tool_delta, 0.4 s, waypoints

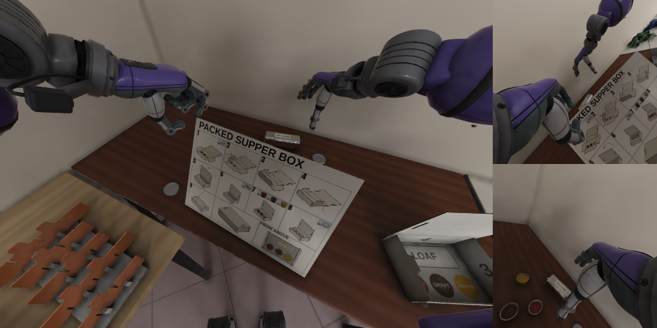R 172 255 416, -18 96 23, -12 -25 96, 96, tips 16 -9 124, 21 102 125, 4 102 125, -13 102 121. L -111 200 280, 21 96 18, -74 27 -62, 15, tips 17 -26 106, 17 -68 108, 6 -44 74, -10 -40 66. Base. Head -5 50. Camera 1328, 0 77 64, 100 0 0

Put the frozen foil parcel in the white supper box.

R472570647498499523490t499504501i500494500m500494500r500495500 L500500500500500500501t500500500i500500500m500500500r500500500 B500500500
